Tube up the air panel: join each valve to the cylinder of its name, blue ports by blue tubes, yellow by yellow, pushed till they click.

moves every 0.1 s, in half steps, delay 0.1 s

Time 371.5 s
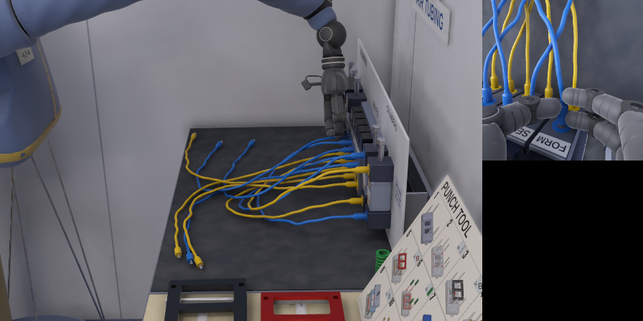C524 R556680697504593464501536593002t500486659i515508661m485514660e474555664

R503500501t500507496i500495497m500494497
Rt500501498i500502498m500499498
Rt500494499i500509499m500504499
Rt500491501i500511500m500506500
R501500502t500491501i500511500m500506501
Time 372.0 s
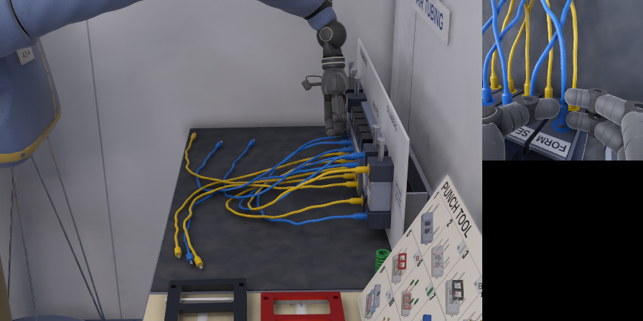C524 R557680697504593464501536593009t500484658i515513660m485516659e474555664

Rt500496500i500506500
Ri500502500
hold
hold
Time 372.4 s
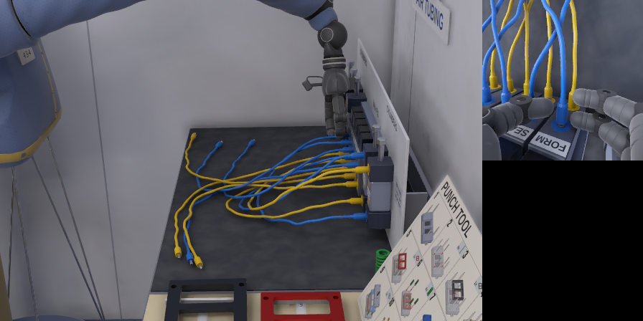C524 R557680697504593464501535593021t500478658i515521660m485521660e474555664

R497496503
hold
hold
hold
R492500502
